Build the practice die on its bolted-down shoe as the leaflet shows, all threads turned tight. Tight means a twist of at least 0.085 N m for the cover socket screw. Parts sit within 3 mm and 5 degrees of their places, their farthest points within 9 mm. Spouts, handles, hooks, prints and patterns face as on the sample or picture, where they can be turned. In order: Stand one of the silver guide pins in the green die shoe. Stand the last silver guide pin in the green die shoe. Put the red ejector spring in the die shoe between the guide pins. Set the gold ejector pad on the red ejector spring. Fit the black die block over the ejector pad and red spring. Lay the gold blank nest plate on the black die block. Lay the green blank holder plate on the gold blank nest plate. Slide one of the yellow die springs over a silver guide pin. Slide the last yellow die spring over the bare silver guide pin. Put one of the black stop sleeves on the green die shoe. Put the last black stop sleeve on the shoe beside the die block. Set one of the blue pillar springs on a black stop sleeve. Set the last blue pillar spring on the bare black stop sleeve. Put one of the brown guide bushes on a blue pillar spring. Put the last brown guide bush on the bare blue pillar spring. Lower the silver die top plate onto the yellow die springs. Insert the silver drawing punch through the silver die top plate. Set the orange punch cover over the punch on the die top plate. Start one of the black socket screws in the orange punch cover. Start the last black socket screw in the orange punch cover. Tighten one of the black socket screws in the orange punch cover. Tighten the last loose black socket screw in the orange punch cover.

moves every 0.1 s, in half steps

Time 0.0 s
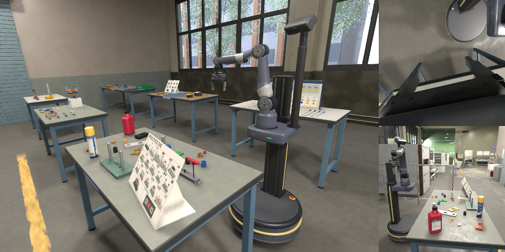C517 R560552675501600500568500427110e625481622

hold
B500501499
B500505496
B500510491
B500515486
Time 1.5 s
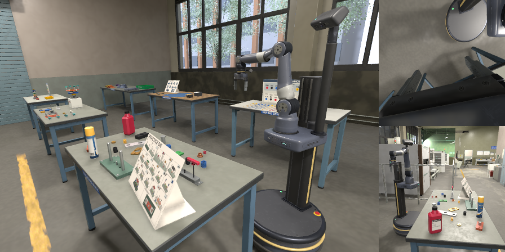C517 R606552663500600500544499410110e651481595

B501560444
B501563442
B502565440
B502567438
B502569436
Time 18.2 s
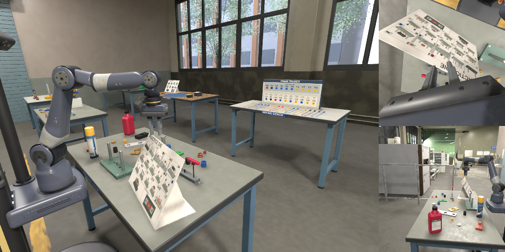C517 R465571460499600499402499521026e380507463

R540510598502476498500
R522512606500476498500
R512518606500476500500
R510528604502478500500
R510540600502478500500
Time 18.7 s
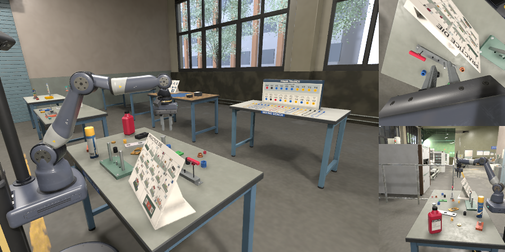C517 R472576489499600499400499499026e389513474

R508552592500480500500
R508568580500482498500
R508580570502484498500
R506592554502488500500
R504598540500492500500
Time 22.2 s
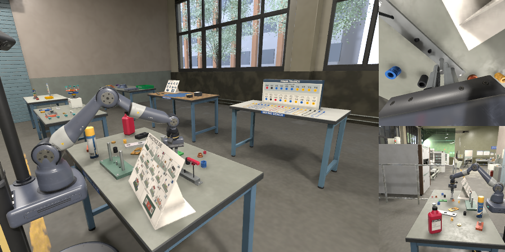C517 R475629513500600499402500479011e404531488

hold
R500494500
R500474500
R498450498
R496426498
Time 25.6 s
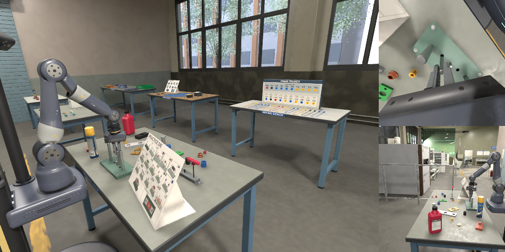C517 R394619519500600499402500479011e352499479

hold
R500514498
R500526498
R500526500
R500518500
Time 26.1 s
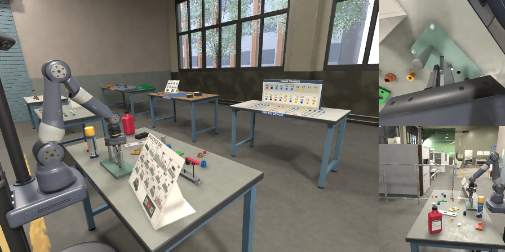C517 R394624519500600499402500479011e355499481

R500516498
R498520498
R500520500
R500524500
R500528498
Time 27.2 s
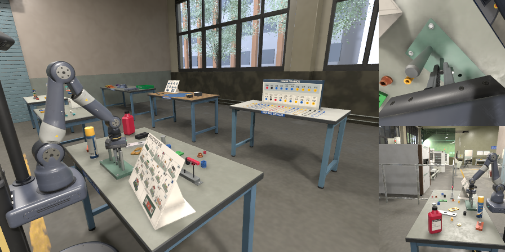C517 R393628519500600500402500479011e358501485

R500500498
R500496498
hold
hold
R500498498
R500500498500500500510
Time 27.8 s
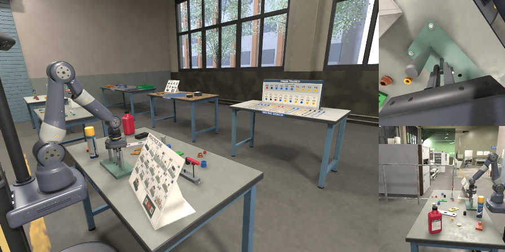C517 R393628519500600500402500479011e358501484

hold
hold
hold
R500496500
R500476500
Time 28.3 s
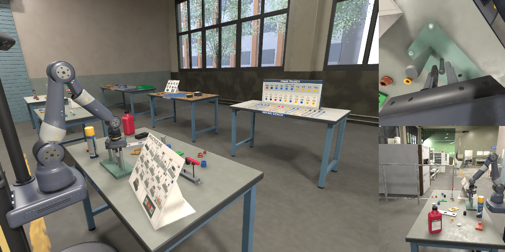C517 R393628519500600499402500479021e358501484

R504456500
R522442500
R548438500
R576450502
R592466504500500500505
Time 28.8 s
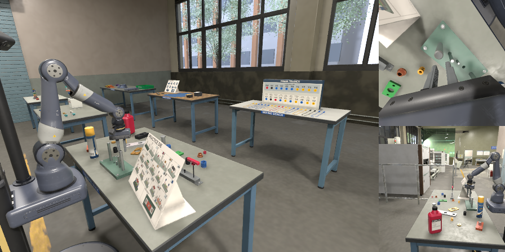C517 R403614519500600500402500479021e354499479

R600474504
R602474504
R600474504
R600474504
R600472504
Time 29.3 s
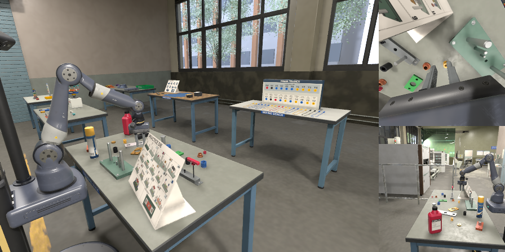C517 R431607520500600500402499479026e369504484

R598474504
R598476504
R600482504
R598504504
R586528504
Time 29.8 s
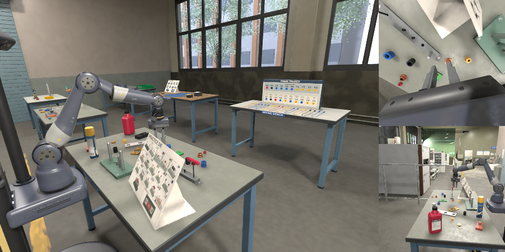C517 R458603521499600500402499479026e386514488

R562548502
R536558502
R514552500
R504534498
R500520498
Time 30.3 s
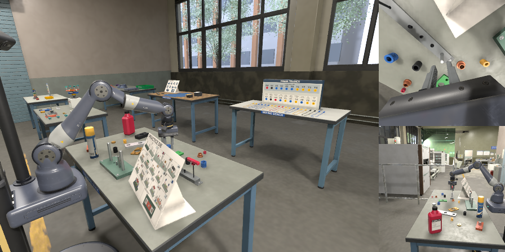C517 R468616522500600499402499479026e396523491

R498510500
R498504500
R498500498
hold
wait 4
R496498498
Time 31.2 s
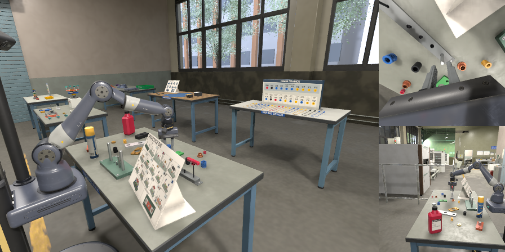C517 R468618522500600500402500479026e397524491

hold
hold
hold
R500518500
R500536502
R498546502
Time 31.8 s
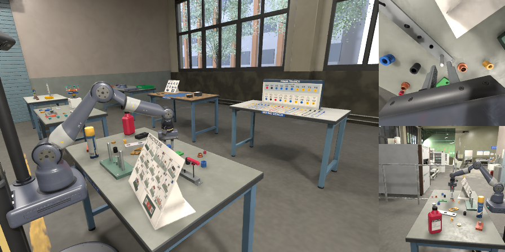C517 R468622522500600500402500479026e398525492

R498542500
R498530498
R498516498
hold
hold
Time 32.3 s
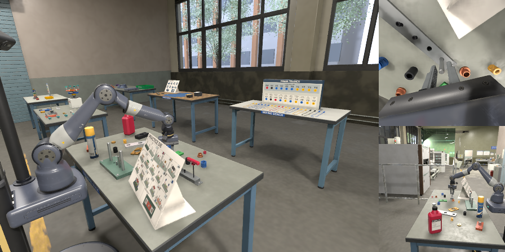C517 R467629522500600500402500479026e400528493

R500498498500500500481
hold
hold
hold
hold
hold
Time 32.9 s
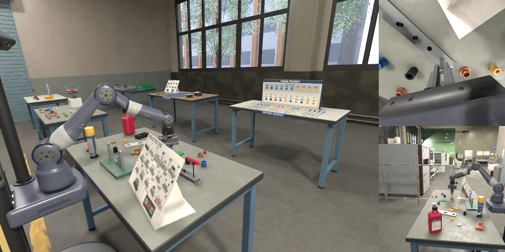C517 R468629522500600499402500479011e400528493

R498494500502500500496
R498474500
R498450498500500500500
R496428498
R492414500
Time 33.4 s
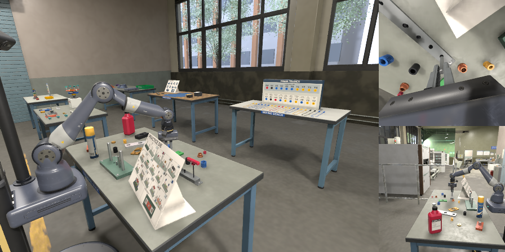C517 R467619522500600500402500479011e397524491

R476408502
R452414504
R424442508
R402474512
R394504514
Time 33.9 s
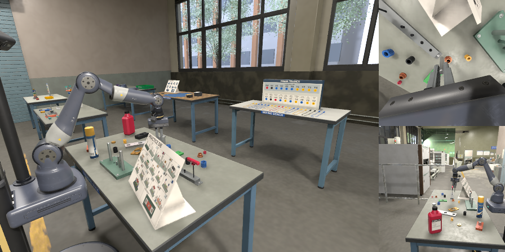C517 R452602524500600500402500479011e382512488

R394518514
R396524512
R394524512
R396524514
R394524514
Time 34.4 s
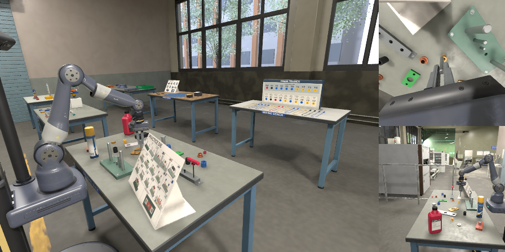C517 R423608529500600500402500479011e366504486

R396524512
R396524512
R396524514
R396524512
R406522510
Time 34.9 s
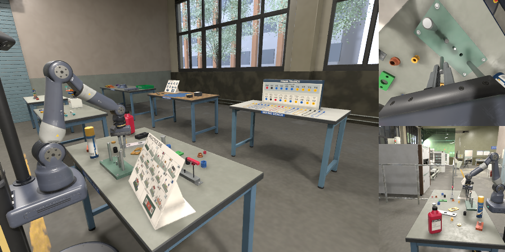C517 R395615533500600500402500479011e354500484

R420518510
R440512508
R460508504
R478504502
R488502502
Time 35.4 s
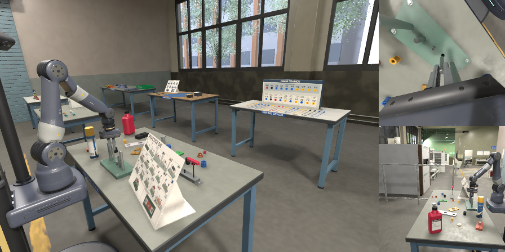C517 R380619535500600500402500479011e349499484

hold
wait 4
R502500498
hold
hold
hold
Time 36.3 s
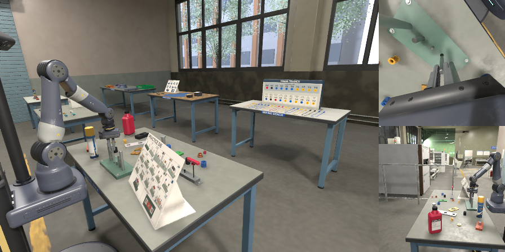C517 R380619535500600500402500479011e349499484

R500512498
R500526498
R500526498
R498520498
R498518496
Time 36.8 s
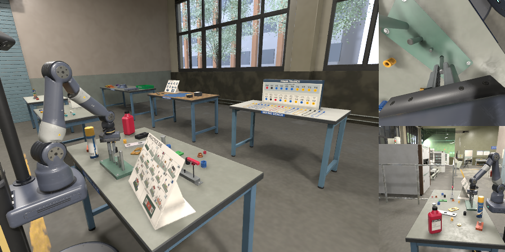C517 R379625535500600500402500479011e351500488

R500520498
R500520498
R500526498
R500530498
R500534498
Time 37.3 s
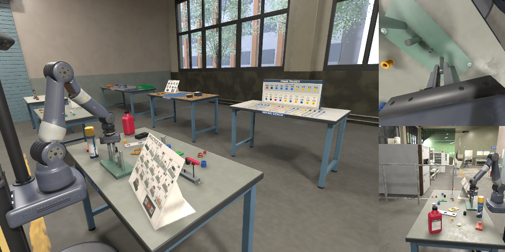C517 R379627534500600500402500479011e352501490

R500536498
R500534498
R500530498
hold
hold
R500510498
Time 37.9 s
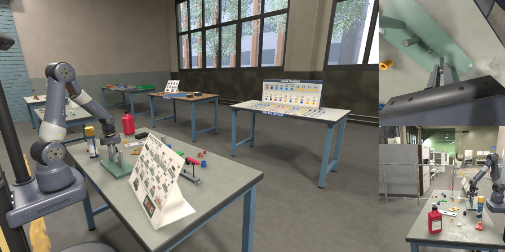C517 R379628534500600500402500479011e353502491

R500498498
R500496498
hold
hold
hold
R500498498500502500510
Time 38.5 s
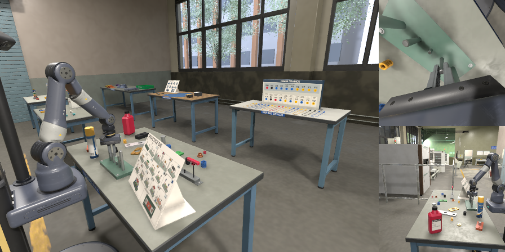C517 R379628534500600500402500479011e353502491

R500500498500502500509
hold
hold
R500496498
R500474498
R506454500500498498500
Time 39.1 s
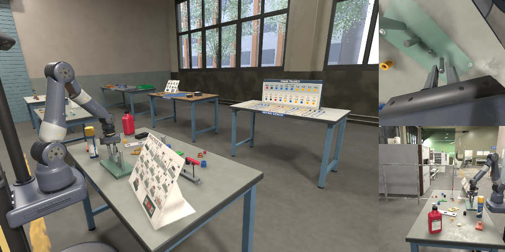C517 R379626534500600500402500480020e352501489

R532450506496488494500
R562462512494480490500
R586486516492474488500
R598504518492468484515
R602512520492466484500
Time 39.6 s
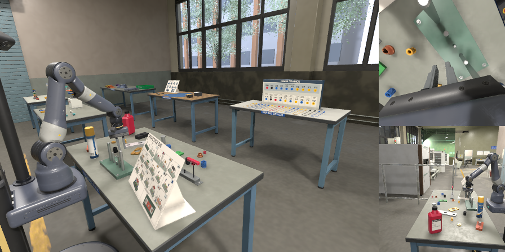C517 R397619538510599495409507460022e356502491

R602512520492468484500
R604514520492468482500
R604512520492466482500
R604512522492466482500
R604512522492466482500
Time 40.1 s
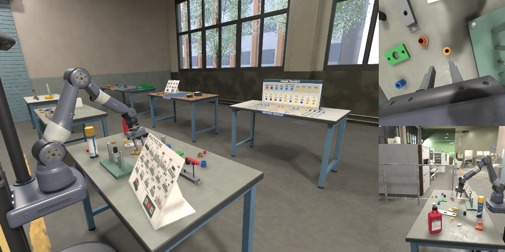C517 R425623544526596493427515433035e368509500

R604512522492466482500
R604512522492466482500
R602512522492466482500
R602510524492466482500
R602510524492466482500
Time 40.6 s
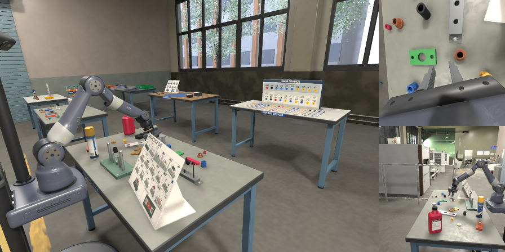C517 R453626550542591496455518413035e381519506

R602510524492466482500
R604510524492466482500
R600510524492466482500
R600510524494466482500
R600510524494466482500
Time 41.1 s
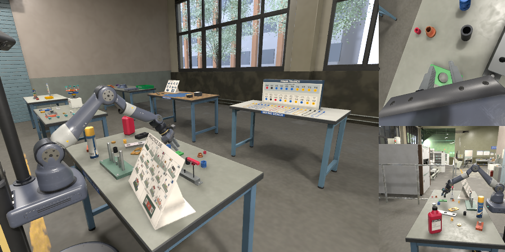C517 R481629556555583505487514402035e394532510

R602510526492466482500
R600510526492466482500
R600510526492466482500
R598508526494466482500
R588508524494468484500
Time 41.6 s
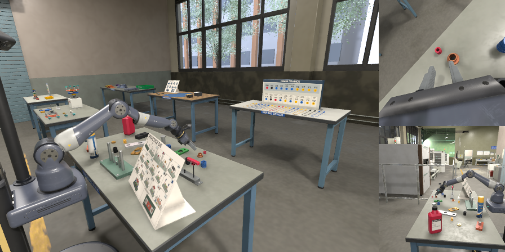C517 R509633563564575517520506402035e407552511

R576506522494472486500
R558504518496480490500
R538504512498486492500
R522500506500490494500
R512500502
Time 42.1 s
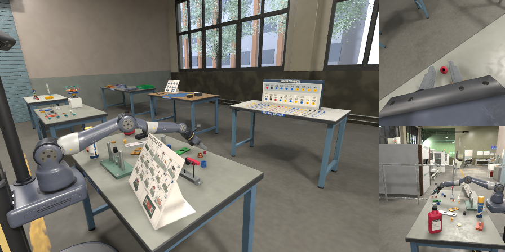C517 R523635567566570526537499407035e414569510

R504498502
hold
hold
hold
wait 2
R496496498
